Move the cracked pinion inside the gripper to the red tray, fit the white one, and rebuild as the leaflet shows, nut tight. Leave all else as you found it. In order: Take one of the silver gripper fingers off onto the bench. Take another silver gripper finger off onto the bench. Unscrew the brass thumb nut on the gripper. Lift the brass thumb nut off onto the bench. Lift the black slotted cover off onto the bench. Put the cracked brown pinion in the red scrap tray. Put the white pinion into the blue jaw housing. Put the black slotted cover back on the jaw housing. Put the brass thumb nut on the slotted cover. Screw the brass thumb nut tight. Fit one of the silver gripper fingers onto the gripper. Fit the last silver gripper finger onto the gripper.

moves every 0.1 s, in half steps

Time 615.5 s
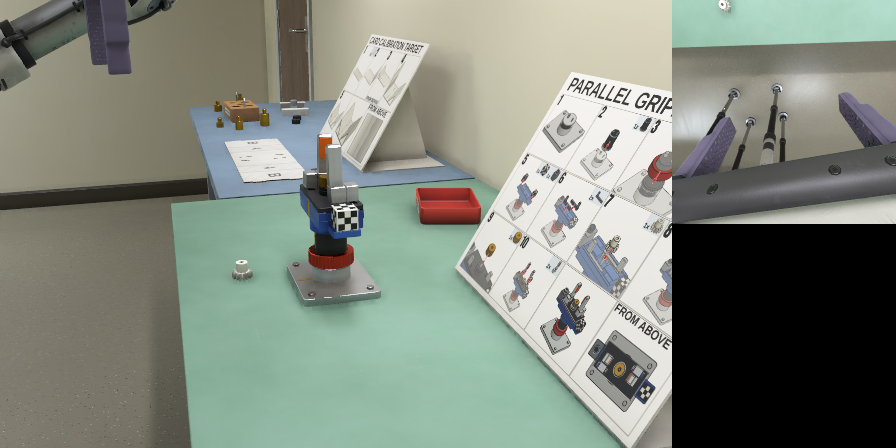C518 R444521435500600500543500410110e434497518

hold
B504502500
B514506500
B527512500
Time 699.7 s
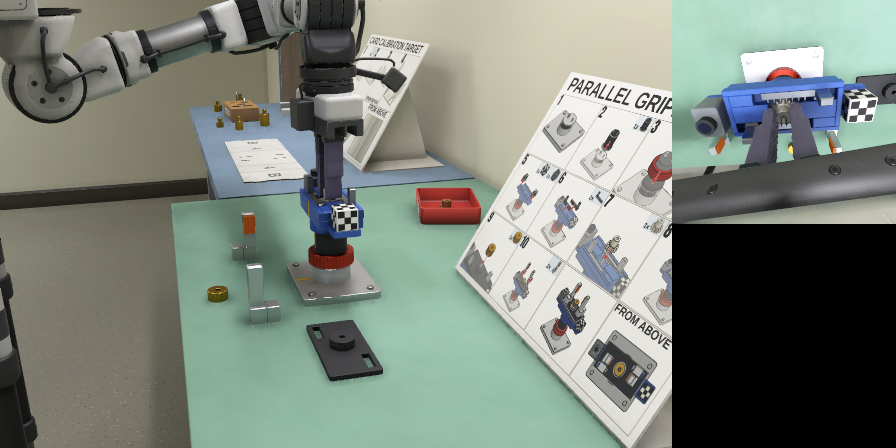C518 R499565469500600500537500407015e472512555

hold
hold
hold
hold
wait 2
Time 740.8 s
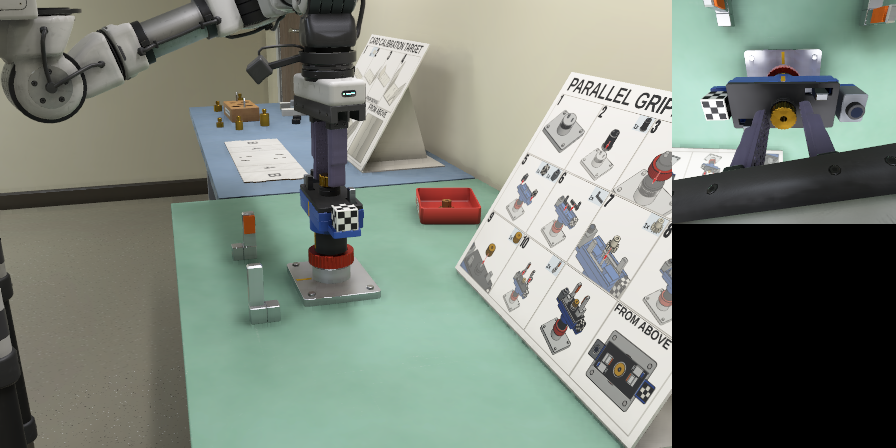C518 R499561469500600500447500585034e469504554

R500500500502384500500e502504500
R500500498500392500500
R500500500500432500500
R500500500500474500500
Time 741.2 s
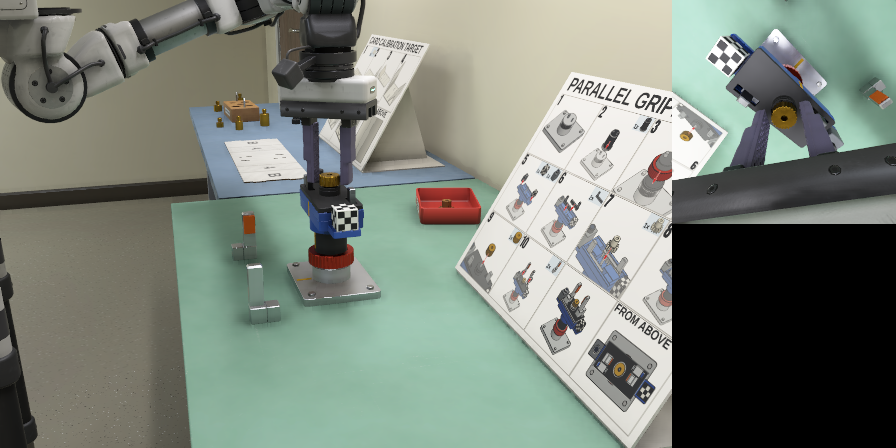C518 R500561469500600500405500530034e469503554

R500500500
R500500500500500500466
hold
hold
hold
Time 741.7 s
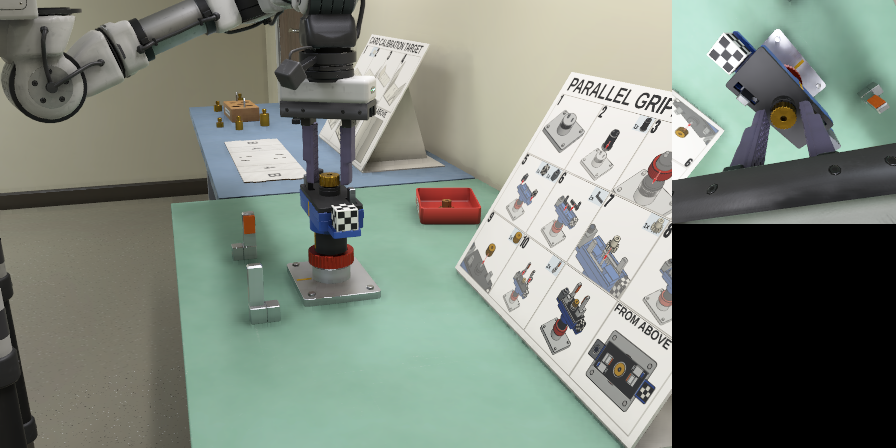C518 R499561470500600500404500528028e469502554

hold
hold
hold
hold
R500500500500546500500
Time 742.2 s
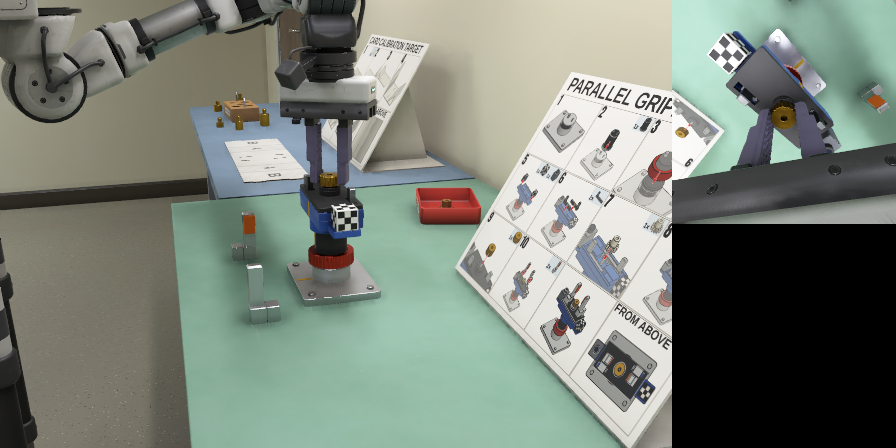C518 R500561470500600500405500531025e469502554

R500500500500592500500
R500500500500614500500
R500500500500616500500e512538503
R500500500500616500500
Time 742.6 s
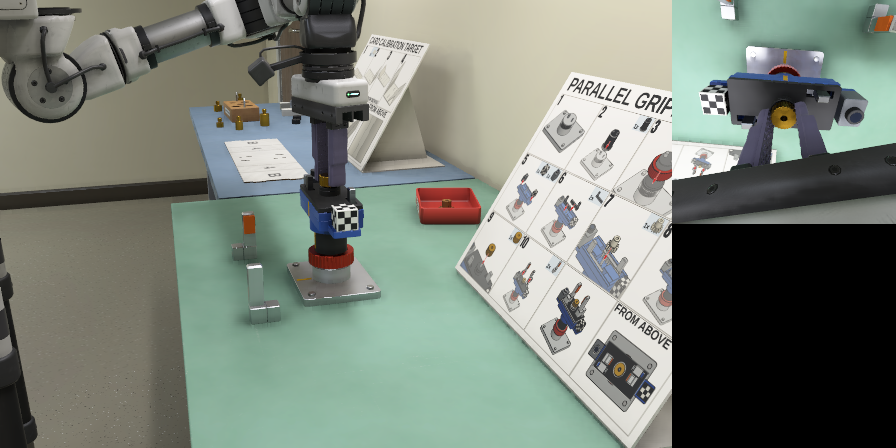C518 R500561469500600500458500591025e471509554

R500500500498614500500
R500500500498614500500
R500500500500614500500
R500498500498616500500
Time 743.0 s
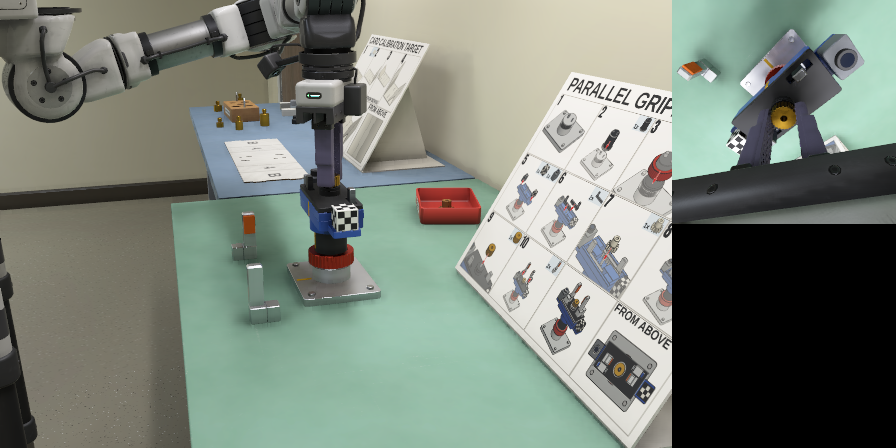C518 R500561469500600500528499596025e473514554

R500498502498616500500e506528499
R500498502500616500500e502510500
R500500502500614500500e498494500
R500500502500614502500
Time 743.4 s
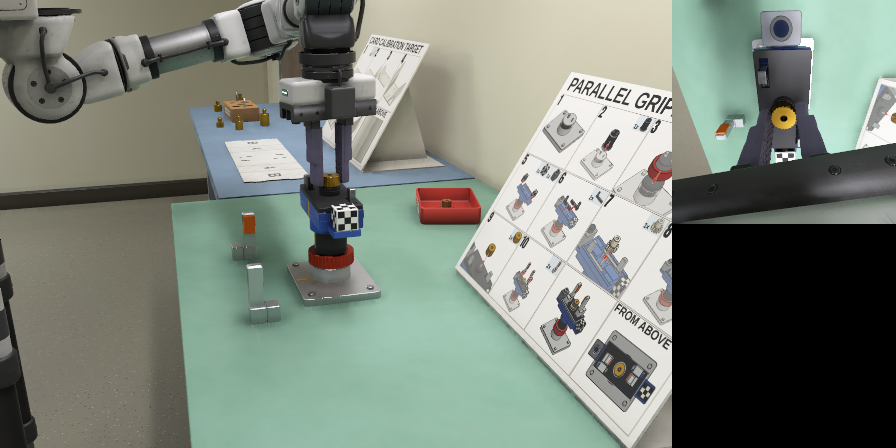C518 R500561469501600500594499533025e473517554

R500500502500614502500
R500500502500616502500e498494502
R500498502500616502500
R500500502500614500500
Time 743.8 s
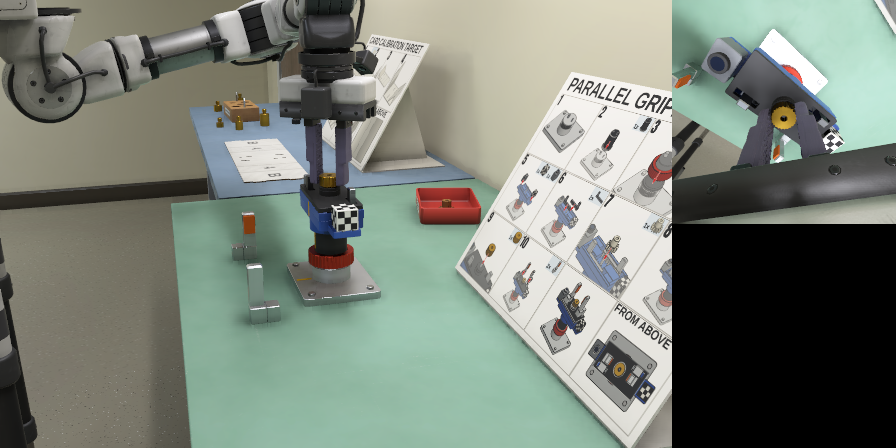C518 R499561469500600500592500462025e473517554

R500498502500614500500e502506498
R500500502500616502500e496486502
R500500502500616500500
R502500502500614500500
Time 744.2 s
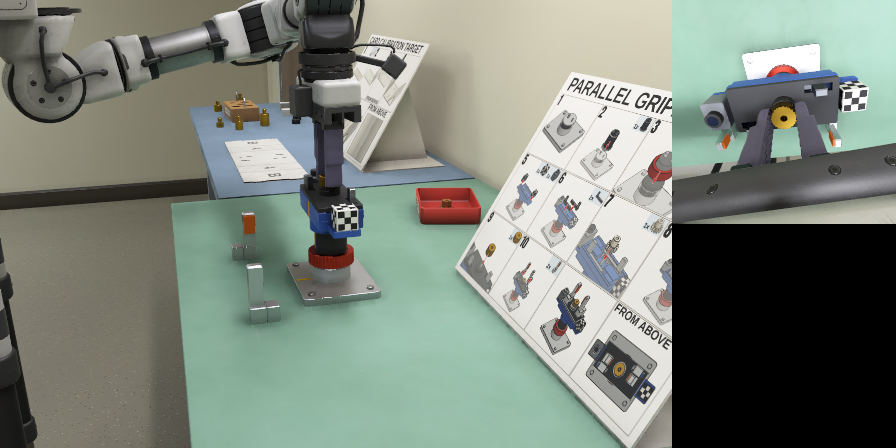C518 R499561469500600500524500403025e473517554

R502498502500614500500e500498498
R502500502500616500500e496486502
R502500502500616500510
R502500502500614500509
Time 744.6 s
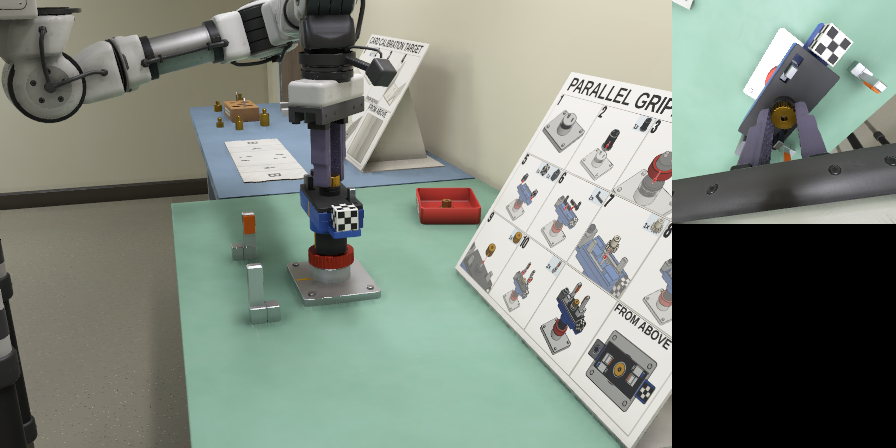C518 R499561469500600500444500417025e473517554

R502498500500606500500
R502498500500568500500
R500500500500528500500
hold
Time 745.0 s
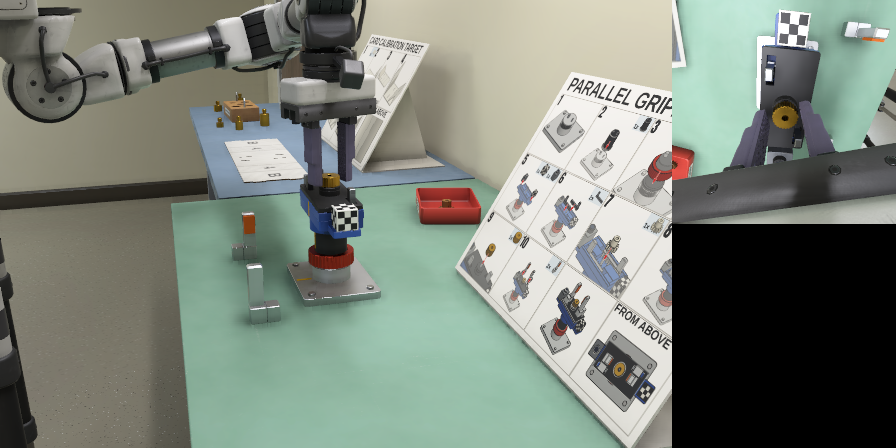C518 R500561470500600500415500447034e474520554

hold
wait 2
R500500498500454500500
R500500498500410500500
R500500500500392500500
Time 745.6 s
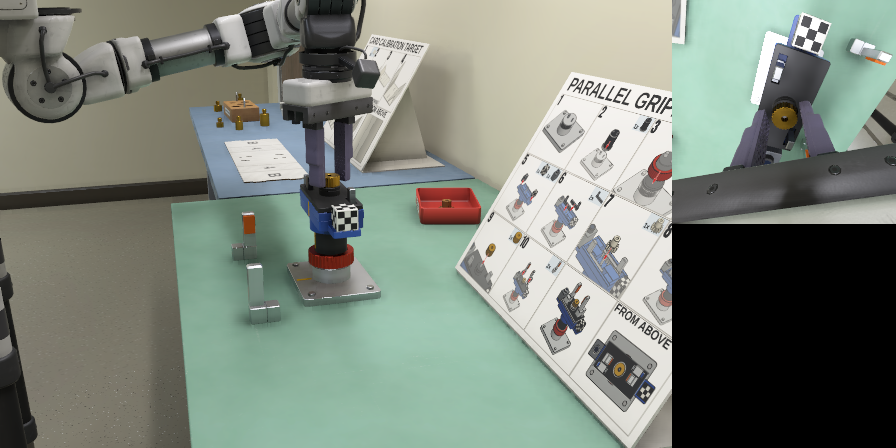C518 R500561469500600500436500423034e474518554

R498500502500390500500
R500500500500390500500
R500500500500390500500
R500500500500390500500
